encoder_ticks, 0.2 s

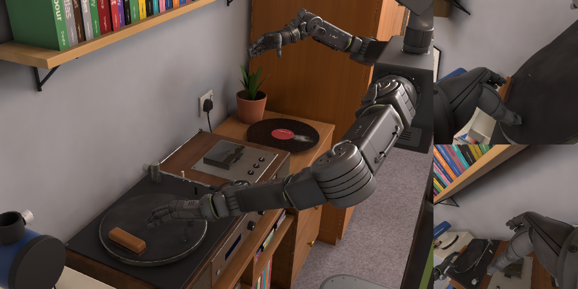R joints 58 55 -41 122 -100 47 -99, 504 -72 449, -5 91 -42, 100 5 -3, 81, tips 13 -10 103, 18 89 104, 3 90 105, -11 90 102, -24 88 86. L joints 56 90 -91 107 -15 -40 108, 498 524 170, 42 27 -87, -83 -27 -48, 74, tips 11 3 104, 17 -83 106, 3 -85 105, -11 -86 102, -24 -85 87. Torso joints 725. Camera -10 1252 905, 40 -77 -49, -89 -46 0
2712,2676,1578,3435,907,2587,923,81,13,-10,103,18,89,104,3,90,105,-11,90,102,-24,88,86,2686,3067,1010,3261,1882,1588,3277,74,11,3,104,17,-83,106,3,-85,105,-11,-86,102,-24,-85,87,725

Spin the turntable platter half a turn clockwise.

2713,2674,1577,3433,907,2588,923,81,13,-10,103,18,89,104,3,90,105,-11,90,102,-24,88,86,2689,3052,1020,3187,1896,1633,3278,74,13,3,104,18,-86,105,3,-85,105,-11,-86,102,-23,-84,88,725
